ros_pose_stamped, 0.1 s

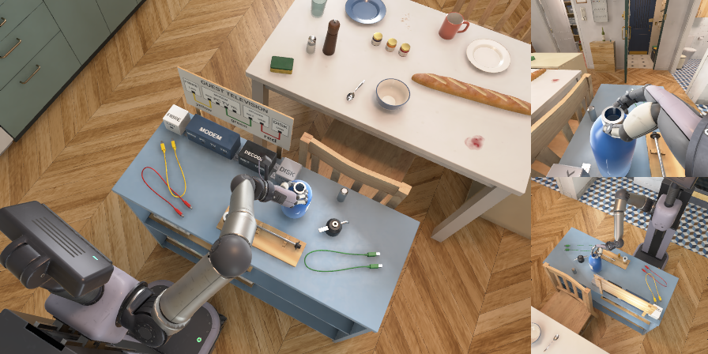R 588 -302 202, 74 -20 -64, -25 -97 0, 30, tips 12 17 104, 18 59 106, 5 60 104, -8 36 47. Base. Camera 94 -430 1352, 38 19 -91, 47 -88 1
pose: {position: {x: 0.5882, y: -0.3018, z: 0.2016}, orientation: {x: 0.899, y: -0.116, z: 0.418, w: 0.055}}
gripper: {position: 0.0302}
thumb: {thumb_x: 0.0115, thumb_y: 0.0169, thumb_z: 0.1044}
index: {index_x: 0.0181, index_y: 0.0592, index_z: 0.1059}
middle: {middle_x: 0.0047, middle_y: 0.0602, middle_z: 0.1042}
ring: {ring_x: -0.0085, ring_y: 0.0364, ring_z: 0.0470}
base: {forward: 0.0000, left: 0.0000, turn_left: 0.000}

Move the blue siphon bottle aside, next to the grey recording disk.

pose: {position: {x: 0.6220, y: -0.3308, z: 0.2034}, orientation: {x: 0.899, y: -0.116, z: 0.419, w: 0.056}}
gripper: {position: 0.0152}
thumb: {thumb_x: 0.0177, thumb_y: 0.0468, thumb_z: 0.0944}
index: {index_x: 0.0171, index_y: 0.0391, index_z: 0.0990}
middle: {middle_x: 0.0044, middle_y: 0.0529, middle_z: 0.1020}
ring: {ring_x: -0.0085, ring_y: 0.0365, ring_z: 0.0470}
base: {forward: -0.0001, left: -0.0001, turn_left: 0.000}
